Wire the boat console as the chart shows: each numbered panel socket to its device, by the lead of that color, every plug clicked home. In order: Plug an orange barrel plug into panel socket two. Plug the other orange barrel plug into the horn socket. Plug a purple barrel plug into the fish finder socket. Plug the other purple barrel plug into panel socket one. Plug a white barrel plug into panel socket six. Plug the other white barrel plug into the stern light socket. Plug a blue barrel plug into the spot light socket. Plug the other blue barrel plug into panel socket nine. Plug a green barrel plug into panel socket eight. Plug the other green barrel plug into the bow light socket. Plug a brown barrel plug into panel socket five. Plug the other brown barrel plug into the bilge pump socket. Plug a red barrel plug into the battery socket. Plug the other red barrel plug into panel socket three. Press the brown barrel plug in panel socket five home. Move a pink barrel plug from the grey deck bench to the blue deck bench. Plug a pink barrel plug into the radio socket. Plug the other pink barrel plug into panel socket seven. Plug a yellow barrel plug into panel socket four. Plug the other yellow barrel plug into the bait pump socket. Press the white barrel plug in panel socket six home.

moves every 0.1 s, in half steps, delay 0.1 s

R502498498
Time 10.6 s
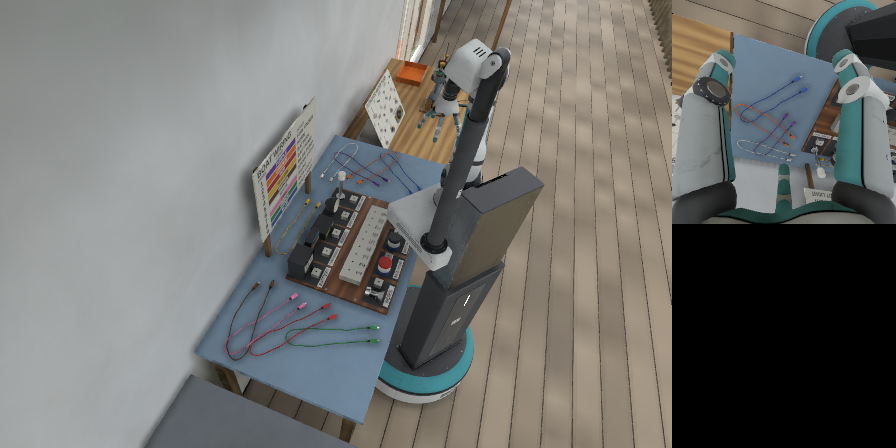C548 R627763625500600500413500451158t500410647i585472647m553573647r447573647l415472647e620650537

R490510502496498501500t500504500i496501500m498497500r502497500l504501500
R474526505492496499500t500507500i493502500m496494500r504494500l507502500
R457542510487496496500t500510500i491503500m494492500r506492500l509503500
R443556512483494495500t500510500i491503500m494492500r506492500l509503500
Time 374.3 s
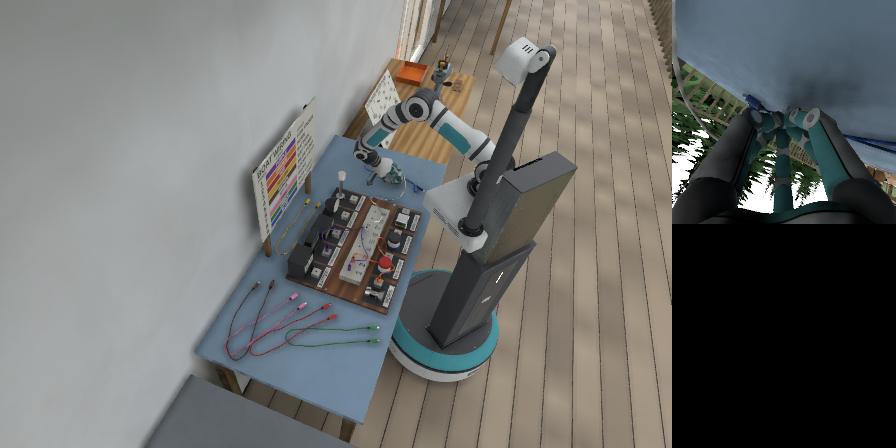C548 R590837623569572499523480595010t500489646i510497646m505510645r489512648l483495648e595707589

R502502500501502551500t500503499i495501498m499496498r508492495l511503495
R510502500501502549500
R516500499501500549500
R517500495501500549500t500503498m499496498l505505497
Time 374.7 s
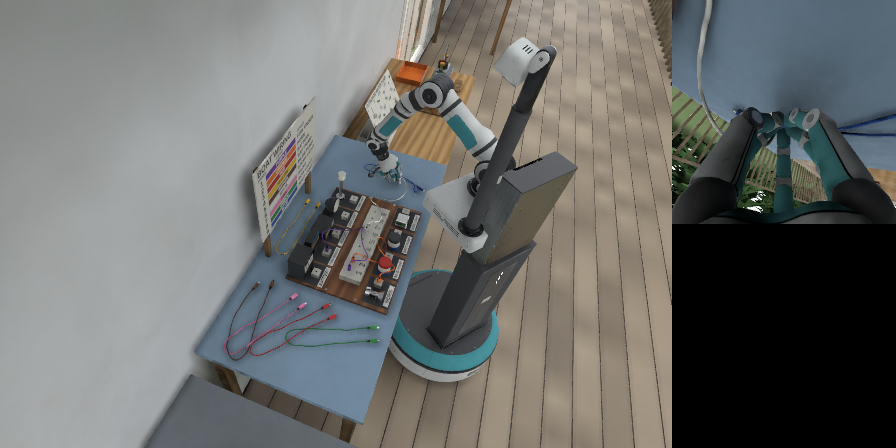C548 R588836624545589499528487595008t500489646i510497646m505509645r491512647l489493646e603695588

R519500494501500549500
R520500496501500549500
R520500496500500547500
R514496499501502536500
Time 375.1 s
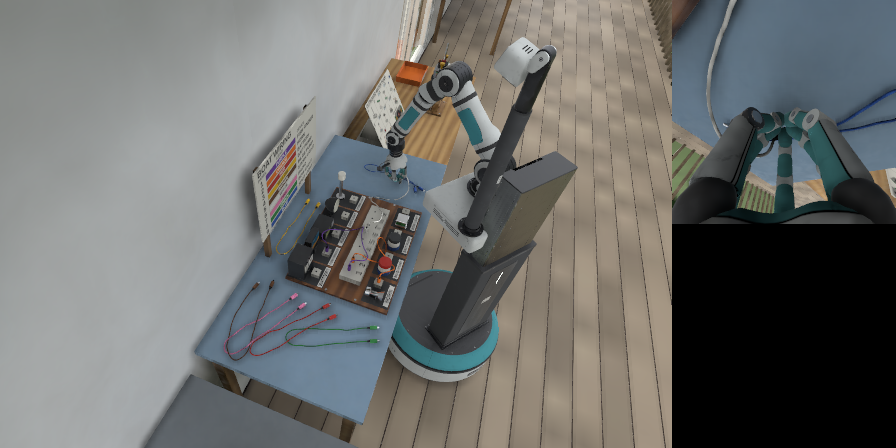C548 R590836623511599500531497595006t500490645i510497646m506509645r493509646l489496646e616684587

R510494500501502526500
R508496501500500520500
R508498501500498520500t500501499i497501498m499498499r503497498l504502498
R510498500501500516500
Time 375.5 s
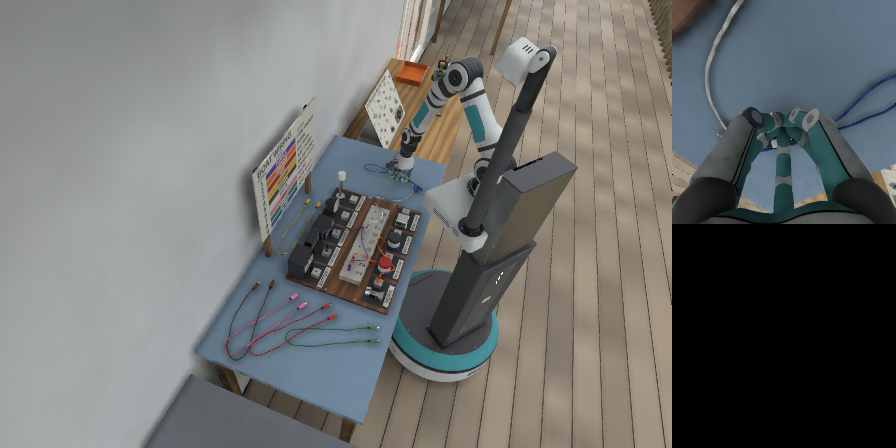C548 R591835623489599500532504595005t500490646i510497646m506509645r493509646l489496646e623680589

R510498500500500502500
R510498498500500488500
R510500498501500482500
R508500499501500486500m498498499
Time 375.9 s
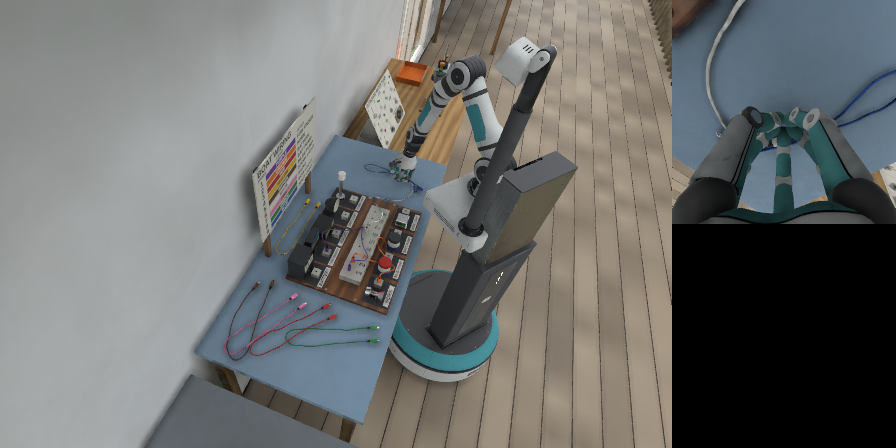C548 R593835623487599500531504595006t500489645i510497646m506509645r493509646l489496646e625680590

hold
R502498500500500500500l504502498
hold
hold
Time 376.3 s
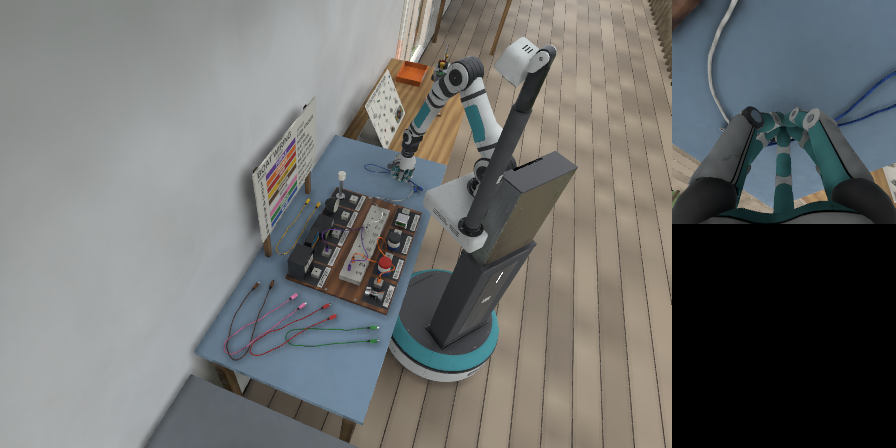C548 R594836623493600500531502595006t500489645i510497646m506509646r493509646l488496646e623680589

Ri497501498
R502498500t500499500i500500499m500499499r501499499l501501499
Rt500494501i506498500m503504500r497504500l496499500
Rt500490501i510497501m505507501r495508501l492498501
Ri509497501m506507501r495508501l492498501
Rm504505501
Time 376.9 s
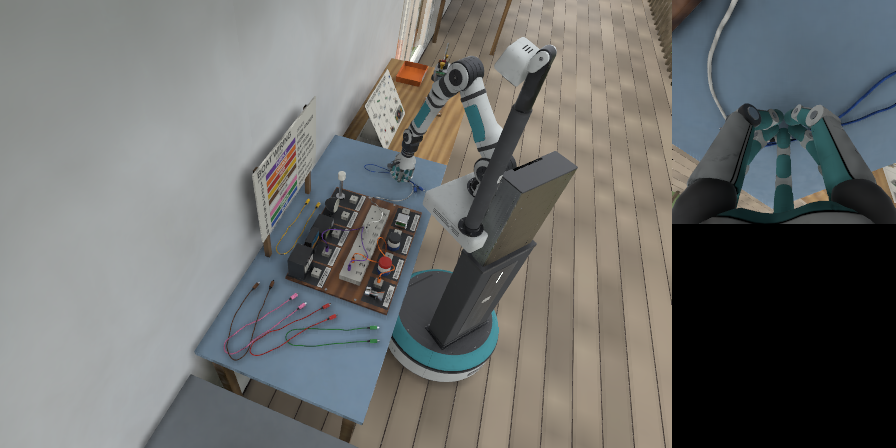C548 R594835623493600500531502595019t500482646i517495646m510514646r490513646l483494646e623680589

Rt500498500r498503500
Rl499500500
R502496500
R502494500
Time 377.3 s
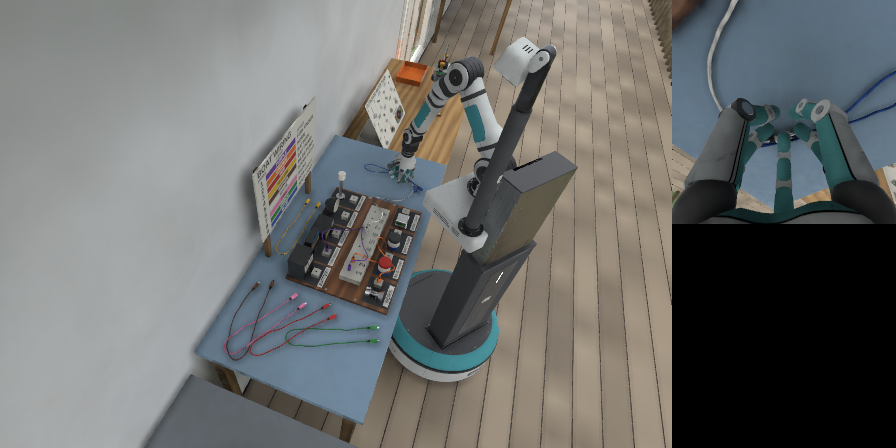C548 R594835623493600500531502595027t500478646i521494646m512517647r487517647l480493647e623680589

R502492500
R504488499
R504484499
R502476500
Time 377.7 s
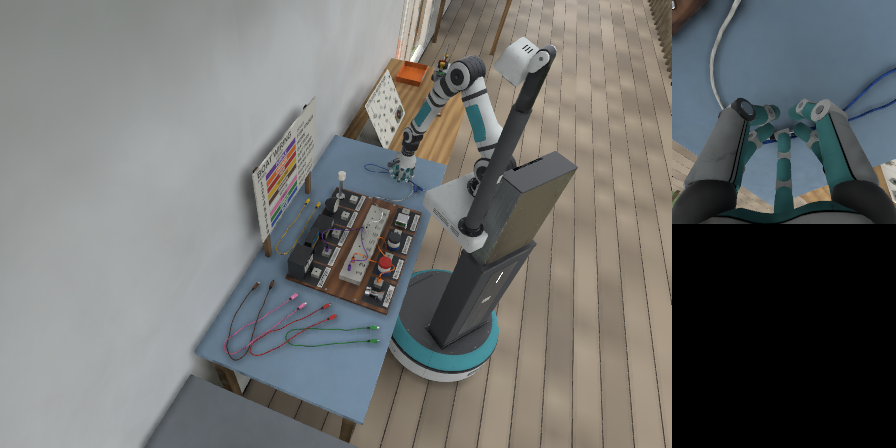C548 R594833623493600500531502595027t500478646i521494646m512517647r487518647l480493647e624678587

R502470498
R502468498
R502470500
R504480499
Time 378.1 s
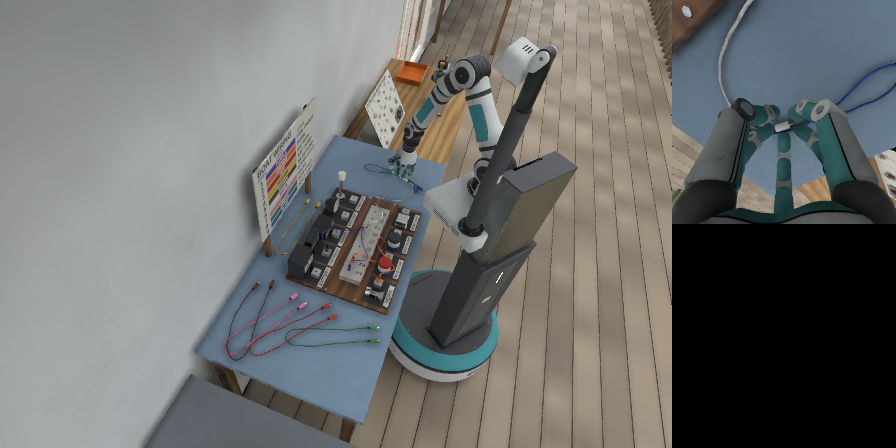C548 R594827623493600500531502595027t500478646i521494646m513517647r487518647l480493647e627675583

hold
hold
hold
R519502513499516496500t500498500i501499500m501501500r499501500l498500500
R537504526499532492500t500495500i504498500m503504500r497504500l495498500
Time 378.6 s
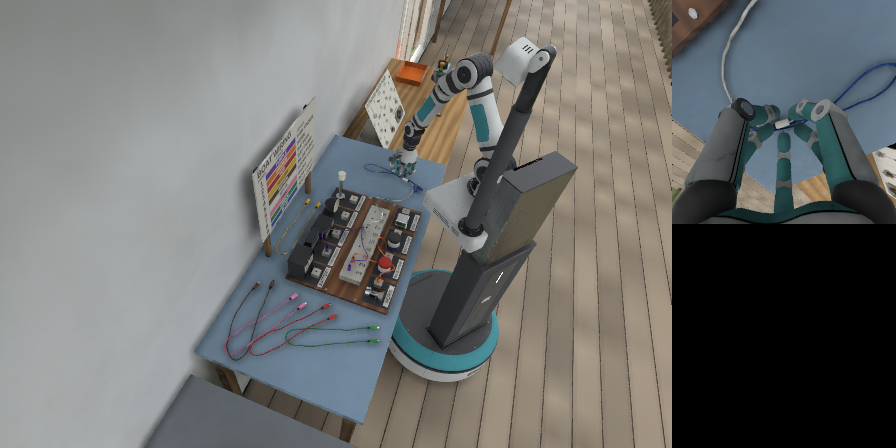C548 R594826623493600500531502595027t500478646i521494646m513517647r487518647l480493647e628674583

R542506529498536490500t500493500i507498500m504506500r496506500l493498500
R535504526499532492500
R521502514499518496500
R509500504
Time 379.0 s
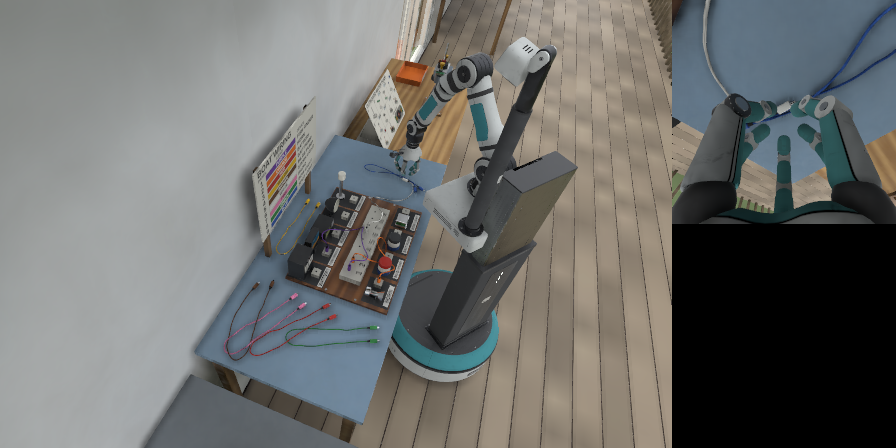C548 R602827629499600500555501583040t500471646i527492646m516523647r483523647l473492647e629676587

R504498499
hold
R502502500
R504522497
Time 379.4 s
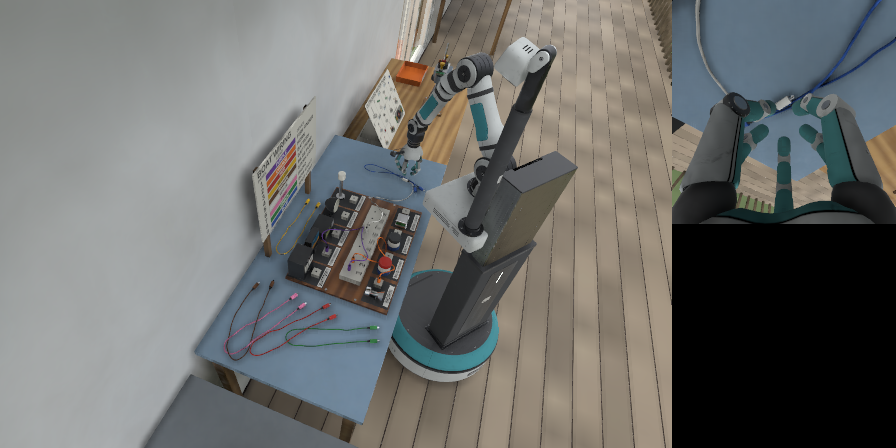C548 R602827629500600500556500583042t500471646i528491646m517523647r483524647l472491647e630676587

R505542495500502500500
R505550495
R506550497502502500500
R504538497
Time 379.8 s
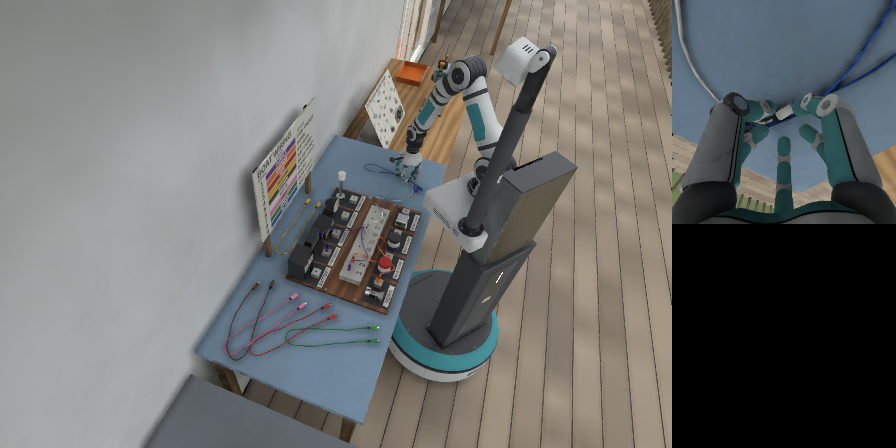C548 R603838629500600500557500582042t500471646i528491646m517523647r483524647l472491647e625683593

R502524498t500501500i498500500m499498500r501498500l502500500
R502514500t500505500i495501500m497495500r503496500l505501500
R502510500r503496500
Rt500505500i495502500m497495500r503496500l505502500
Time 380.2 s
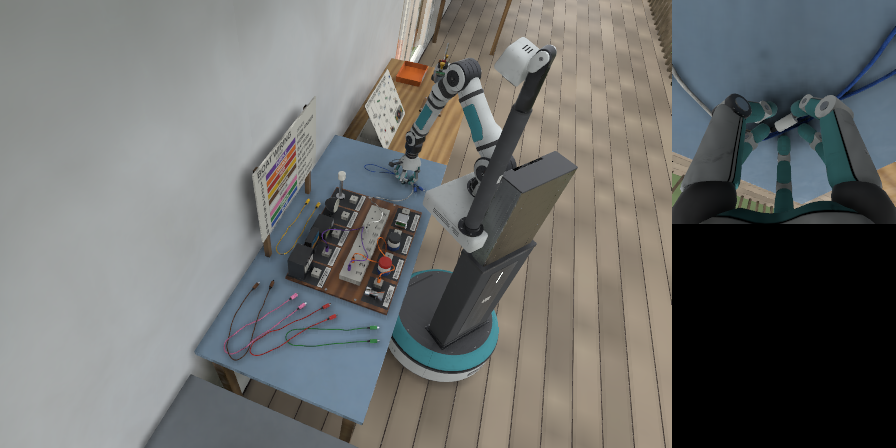C548 R603842629500600501557500582034t500475646i524492647m515520647r485521647l476492647e624685596

Rt500505500i495502500m500499500r503495500l505502500
Rt500505500i495502500r503495500l506502500
Rt500505500i500500499r504495499l501501499
Rt500505500i501500499r505494499
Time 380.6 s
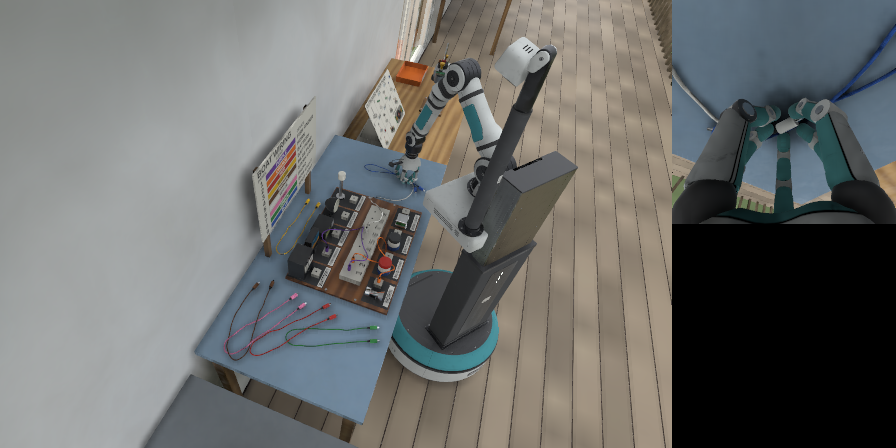C548 R603842629500600501557499582028t500481646i522493647m515520647r487518648l480493647e624685596

Rt500505500
Rt500505500r502498499
Rt500505500
Rt500501500i499501500m498498499r503496498l501501500
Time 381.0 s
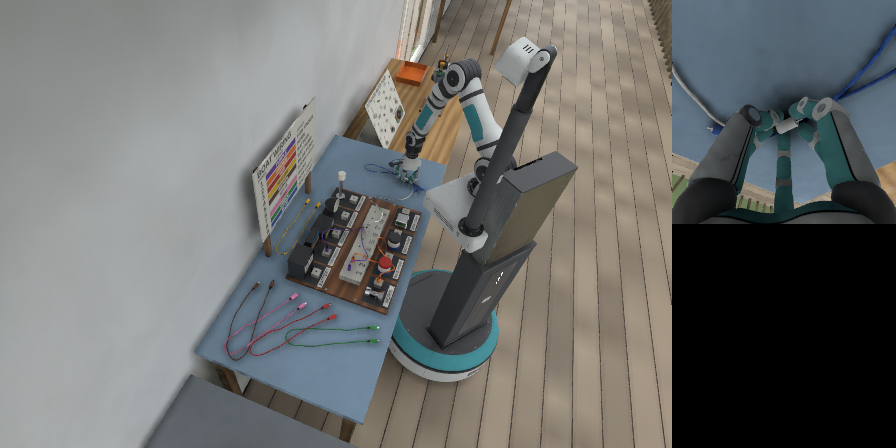C548 R603842629500600501557499582023t500486647i523492646m515520647r488516648l479493646e624685596

Rt500503498i493502498m495494497r507491496l506503498
R504498497t500508495i486505494m491488494r511485492l513505494
R504494497t500511493i481506490m487484490r514481487l518507490
R502484498t500508495i485505492m492489493r512483489l512505493
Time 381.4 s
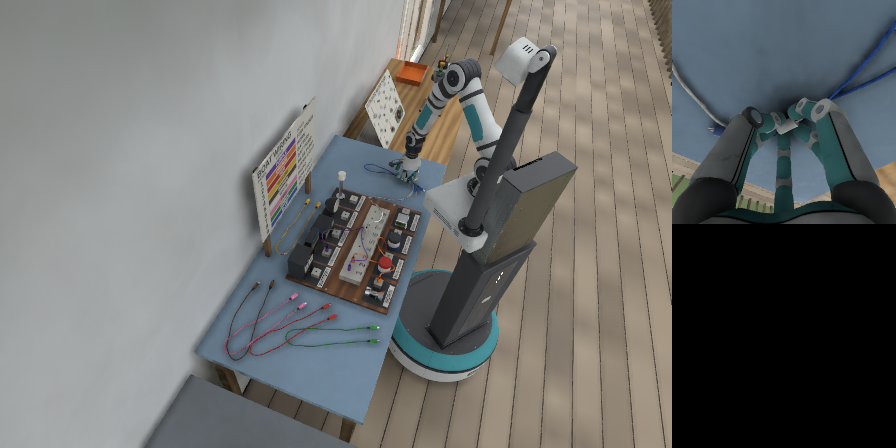C548 R603842629500600501557499582016t500490645i521493646m511515645r489515648l485494644e624685596

R502472498t500506497i488505494m496493496r510486491l507504496
R502458498
R502448500
R502438500
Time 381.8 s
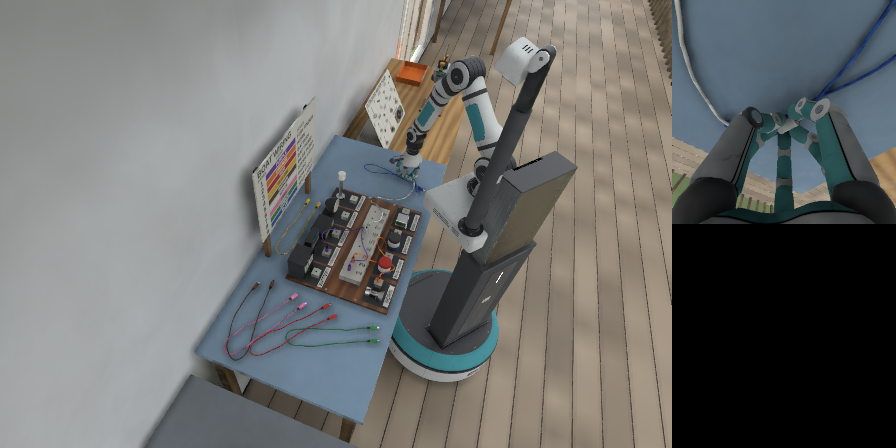C548 R603833629500600501557500582014t500490645i521492646m508514643r490515648l485494644e627679590

R502430500
R502430500
R502438500t500507496i487505493m497492496r510485490l508504495
R502464500i486506493r511484490l509505495
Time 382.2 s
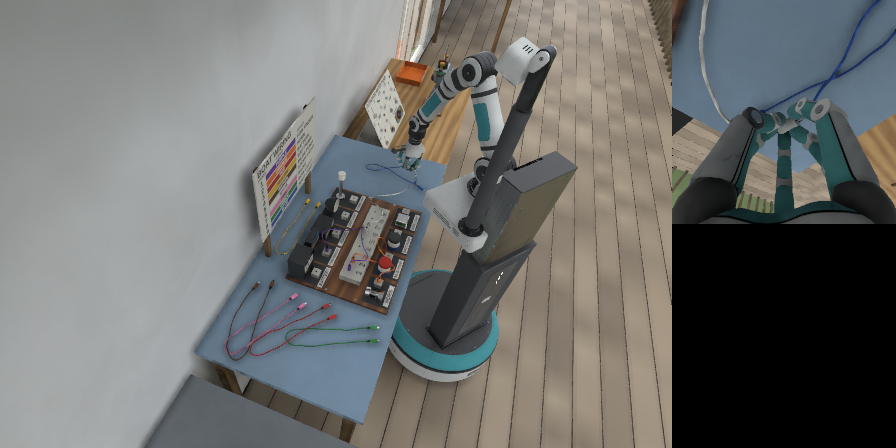C548 R603820629500600501557500582014t500490645i521492646m508514643r490515648l485494644e632673583

R502488500t500508495i485506492m496491495r511483489l510505494
hold
hold
hold
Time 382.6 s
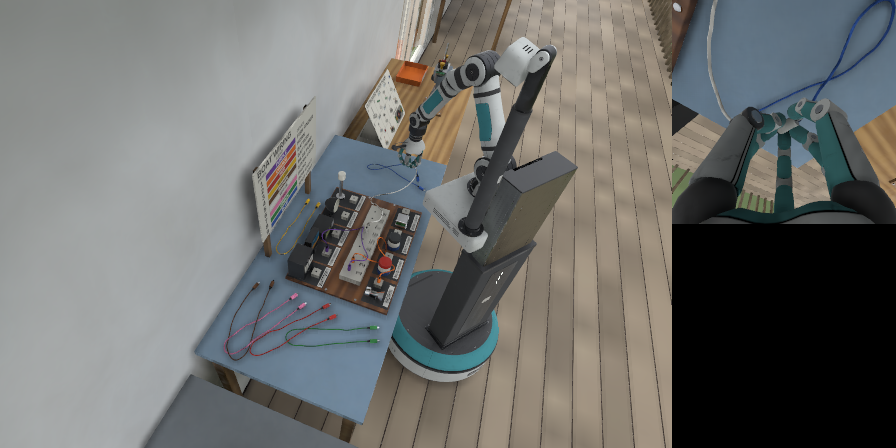C548 R603818629500600500557500582013t500490645i521492646m508514643r490515648l486494644e634670580

hold
hold
hold
R500500500
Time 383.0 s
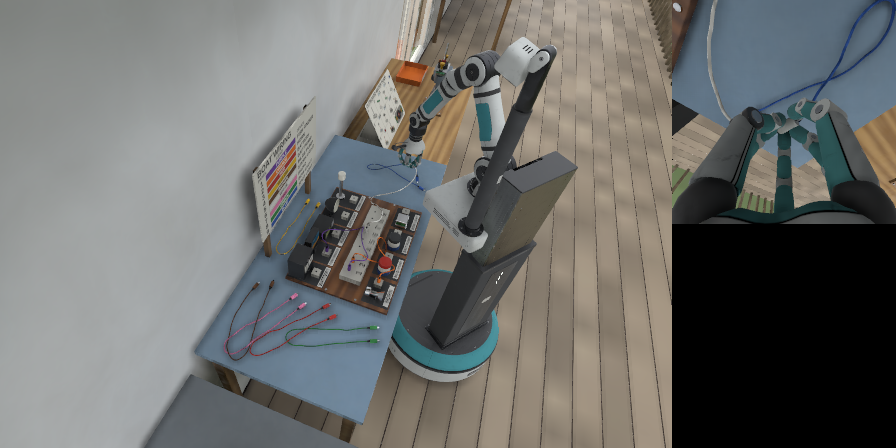C548 R603818629500600500557500582013t500490645i521492646m508514643r490515648l486494644e634670580

R480508500498498500500
R454518502498496498500
R430528505498496498500
R413536504
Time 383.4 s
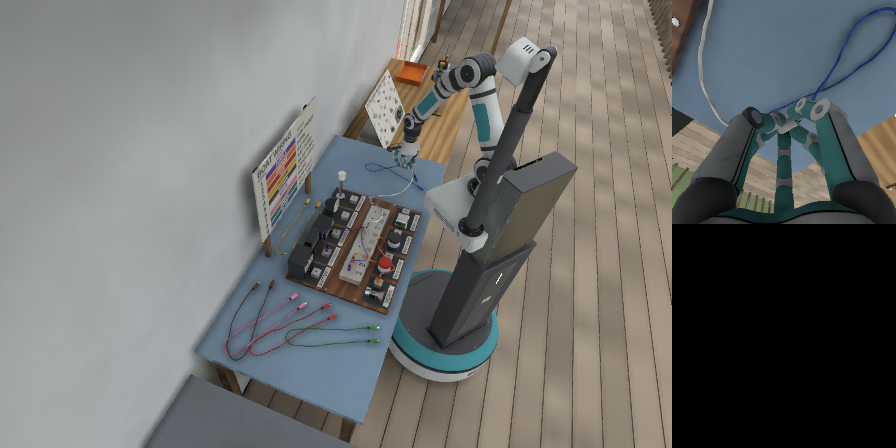C548 R593822629501600499555500584013t500490645i521492646m508514643r490515648l486494644e627675584

R401540504500502500500
R393544503t500509495i483507491m495490495r512482488l512506493
R391544504500504500500t500510494i482507490m495489494r513481487
R397542505500506502500
